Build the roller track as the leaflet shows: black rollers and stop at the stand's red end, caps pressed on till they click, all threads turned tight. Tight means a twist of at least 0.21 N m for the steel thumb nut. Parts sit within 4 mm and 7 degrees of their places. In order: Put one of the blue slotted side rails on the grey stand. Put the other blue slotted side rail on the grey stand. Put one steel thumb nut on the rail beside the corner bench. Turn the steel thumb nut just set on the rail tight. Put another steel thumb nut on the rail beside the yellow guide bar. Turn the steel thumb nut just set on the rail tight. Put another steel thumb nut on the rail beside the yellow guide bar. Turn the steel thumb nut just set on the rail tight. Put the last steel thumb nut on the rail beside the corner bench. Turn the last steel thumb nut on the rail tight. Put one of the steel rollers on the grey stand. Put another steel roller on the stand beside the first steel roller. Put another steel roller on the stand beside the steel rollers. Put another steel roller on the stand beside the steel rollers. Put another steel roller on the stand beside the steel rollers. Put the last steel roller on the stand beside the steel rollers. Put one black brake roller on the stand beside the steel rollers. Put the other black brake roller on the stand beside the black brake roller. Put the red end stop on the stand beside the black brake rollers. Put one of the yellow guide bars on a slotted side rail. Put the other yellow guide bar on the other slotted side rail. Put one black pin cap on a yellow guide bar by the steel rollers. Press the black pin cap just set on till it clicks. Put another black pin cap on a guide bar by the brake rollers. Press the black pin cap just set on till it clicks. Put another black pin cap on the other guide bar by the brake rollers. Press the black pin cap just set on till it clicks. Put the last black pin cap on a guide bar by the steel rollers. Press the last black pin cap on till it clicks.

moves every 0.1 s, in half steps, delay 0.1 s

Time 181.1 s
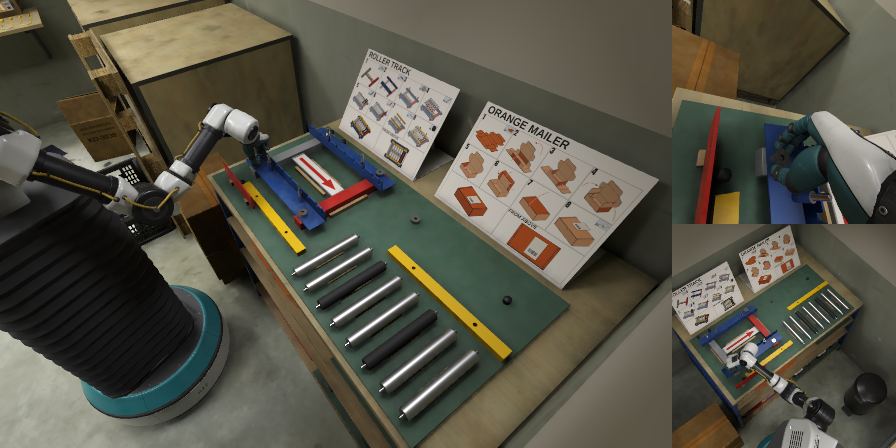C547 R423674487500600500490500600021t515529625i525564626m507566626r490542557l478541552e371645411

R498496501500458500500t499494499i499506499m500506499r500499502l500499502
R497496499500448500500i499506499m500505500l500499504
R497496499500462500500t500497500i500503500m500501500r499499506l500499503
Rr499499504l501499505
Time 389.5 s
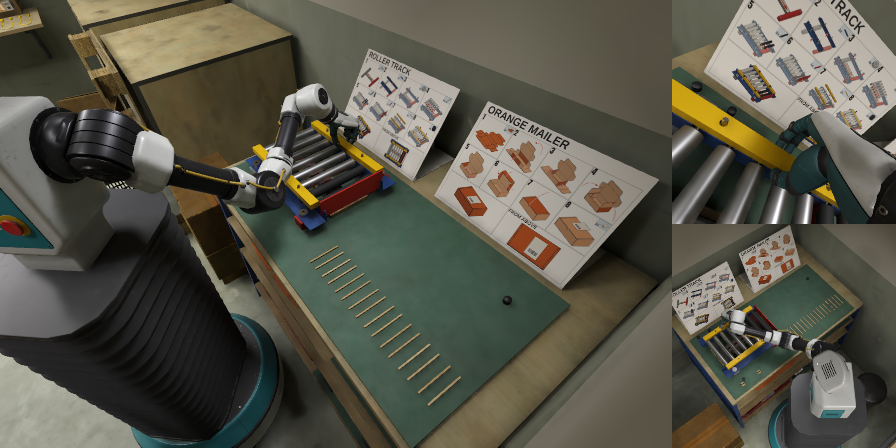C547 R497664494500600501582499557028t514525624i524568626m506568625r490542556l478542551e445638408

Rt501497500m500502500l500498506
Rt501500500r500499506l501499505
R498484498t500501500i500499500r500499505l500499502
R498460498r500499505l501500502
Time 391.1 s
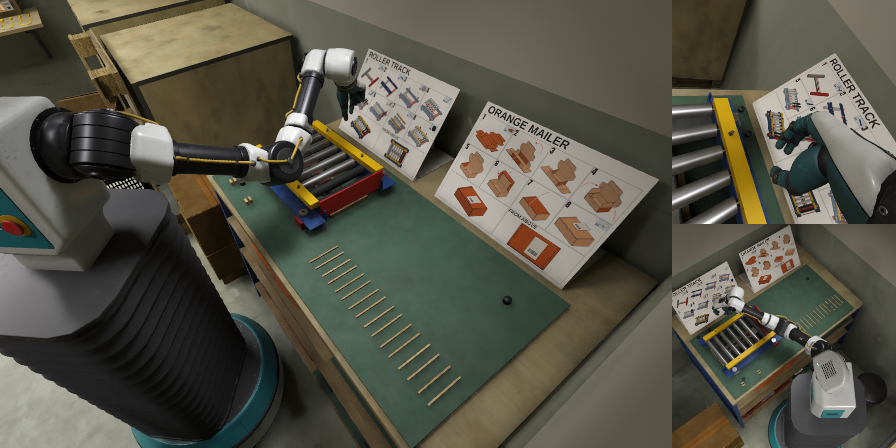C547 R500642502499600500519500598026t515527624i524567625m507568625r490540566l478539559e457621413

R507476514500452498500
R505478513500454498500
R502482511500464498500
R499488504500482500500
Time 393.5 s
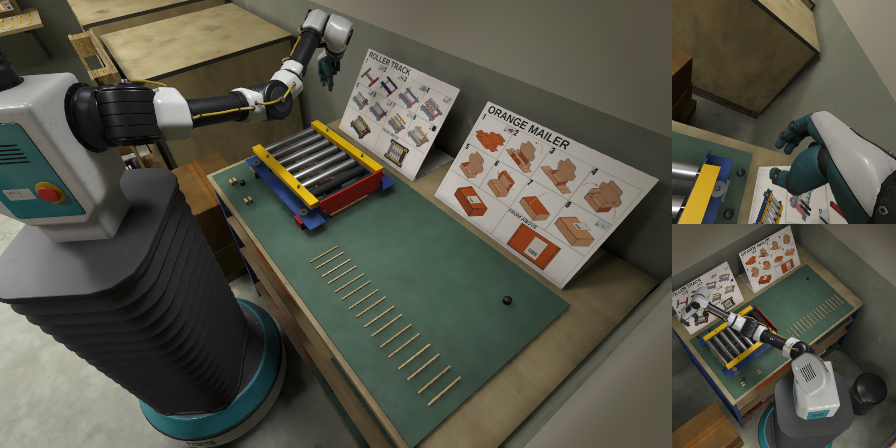C547 R485637543500600500467500594027t515526625i524568625m506568625r490540566l478539559e450606458

hold
hold
hold
R496506499e501506503
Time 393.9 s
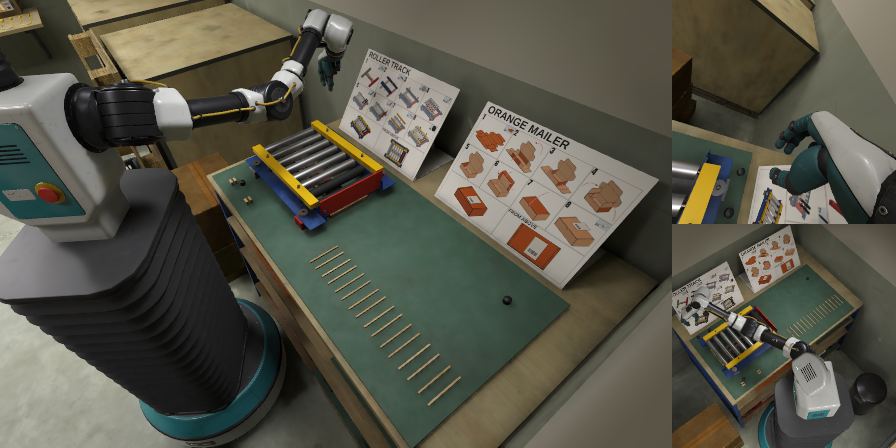C547 R485637542500600500467500594027t515526625i524568625m506568625r490540566l478539559e450606457

R497524497e501526503
R497542497e504544501
R497548497e504550501
R497544497500500500500e506548500
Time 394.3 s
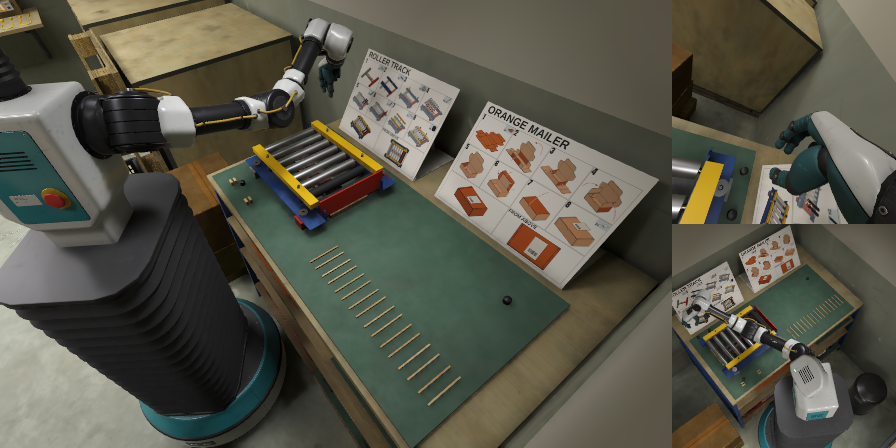C547 R485645543500600500467500594027t515526625i524568625m506568625r490540566l478539559e450611457

R499532496e506544500
R498524495e508544501
R497510497e508536503
R497496497e505512504
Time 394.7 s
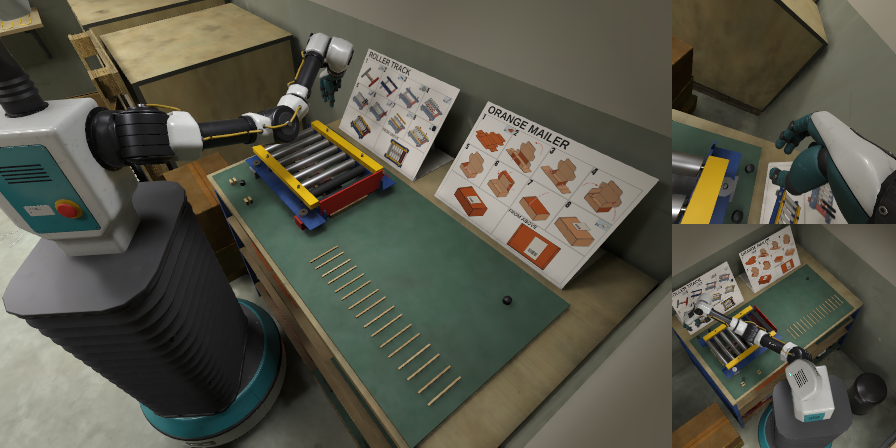C547 R485653542500600500467500594027t515526625i524568625m506568625r490540566l478539559e452622457

hold
hold
hold
hold
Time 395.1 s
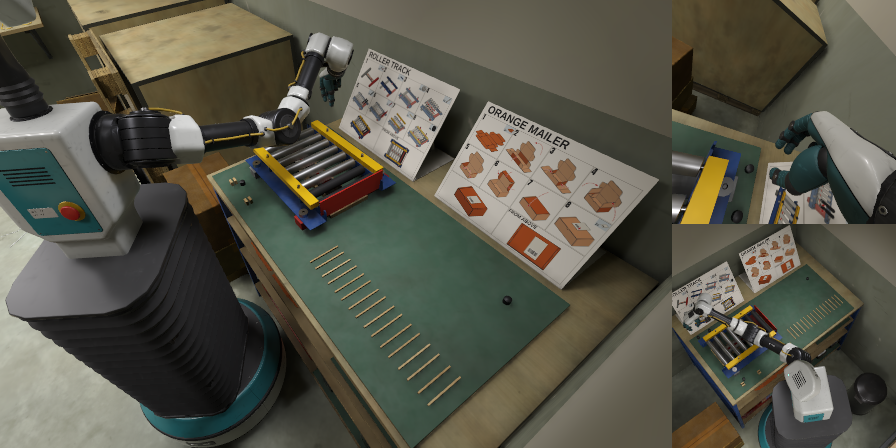C547 R485652542500600500467500594027t515526625i524568625m506568625r490540566l478539559e452624457

R496530499
R496562499
R496582499
R496586499
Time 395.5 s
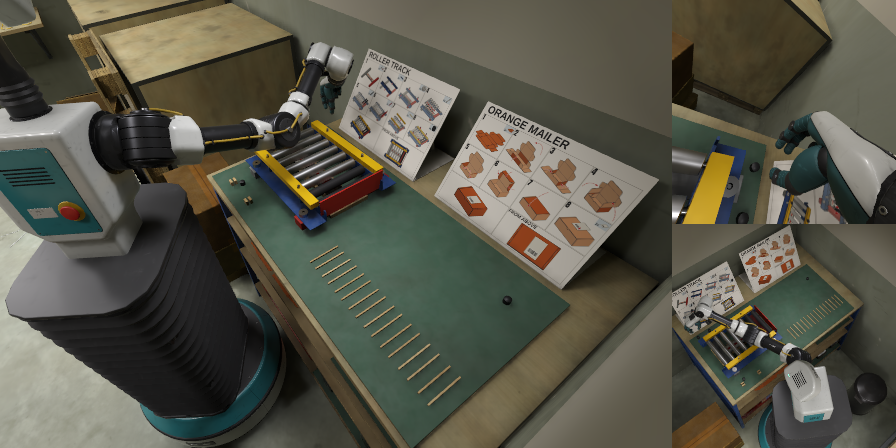C547 R485661543500600500467500594027t515526625i524568625m506568625r490540566l478539559e452627456

R494584498
R496576499
R497556497
R497534497t500507500i500495500m500495500
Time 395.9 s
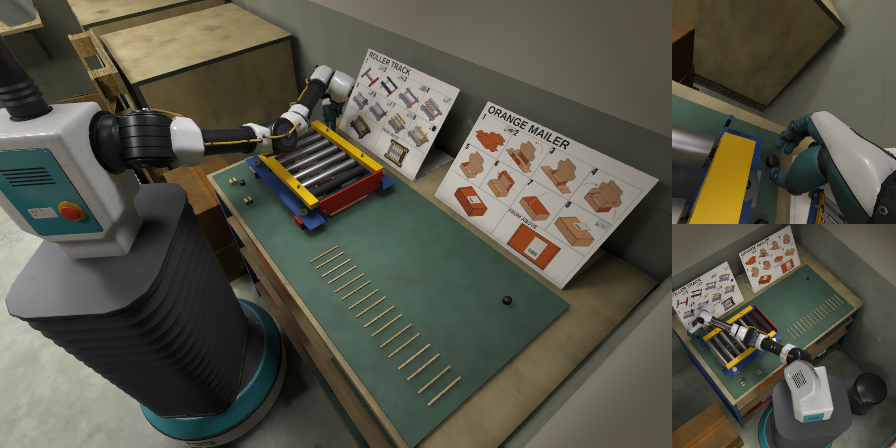C547 R485679543500600500467500594027t515526625i524568625m506568625r490540566l478539559e449631456

R497516497
R497506497t500507500i500495500m500495500
Rt500506500i500495500m500495500
Rt500505500i500495500m500495500
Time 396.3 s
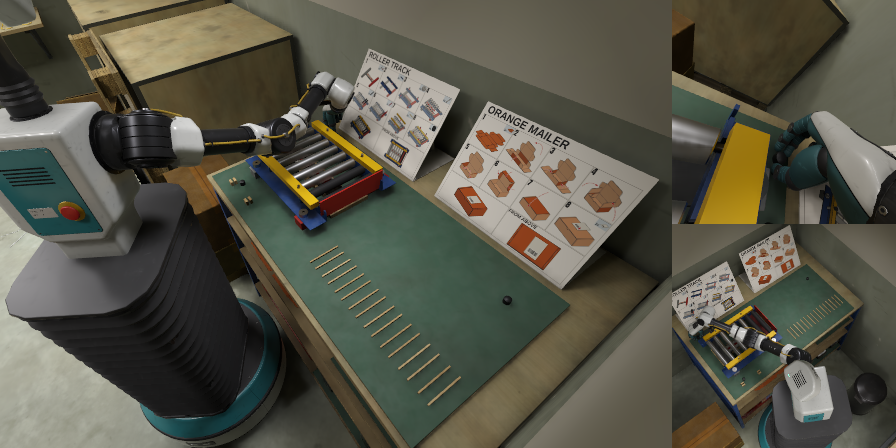C547 R485683543500600500467500594015t515532625i524562625m506563625r490540566l478539559e448631457

R497496497500498500500t500506500i500494500m500495500
Rt500505498i499498499m500498499
Rt501512496i499496498m500496497r500500498l501500498
Rt501518493i498493497m500493496r500500497
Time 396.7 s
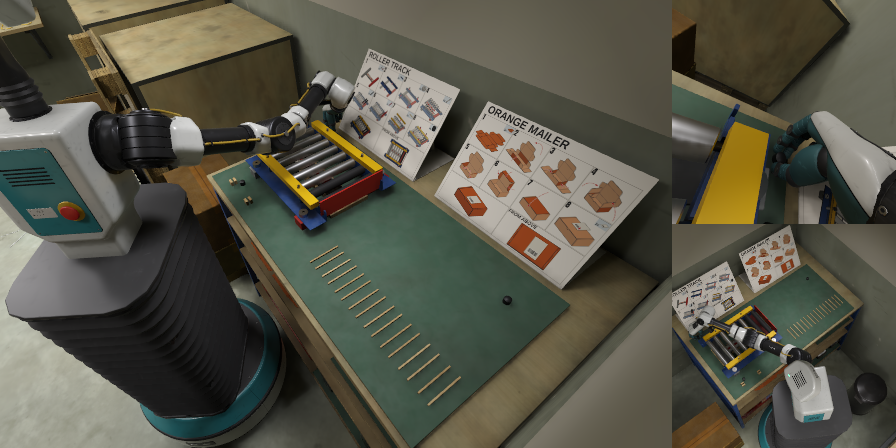C547 R485683543500600500466500594012t515533625i524560626m506560626r490540566l478539559e448631457

R497492497t501519493i498492497m500492496l501500497
R497470497i498491497r500500497
R497442497r500500497l500500498
R498416495t501517494l500500498
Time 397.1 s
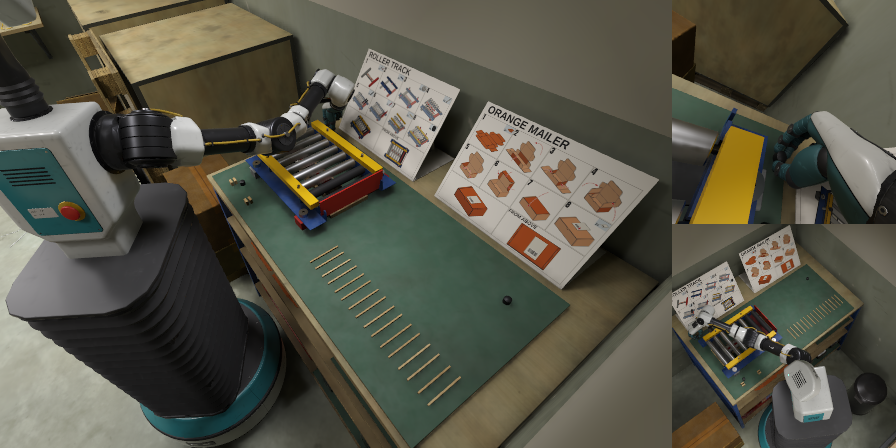C547 R485679543500600500466500594009t515536624i524560625m506560625r490540562l479539556e448631457

R496402492500498500500r500500497l500501498
R496398482500492500500
R497406467500484500500r500501497l500501498
R496424441500472500500
